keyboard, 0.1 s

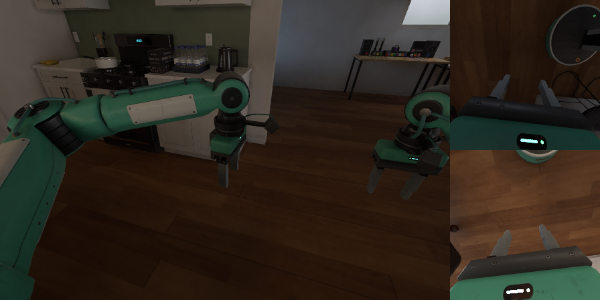R 391 342 371, 0 100 0, -96 0 29, 62. L 10 328 418, 0 100 0, -38 0 -92, 64. Base. Head 17 32. Camera 1344, 0 52 85, 100 0 0

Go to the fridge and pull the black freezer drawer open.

B 15 0 0.9
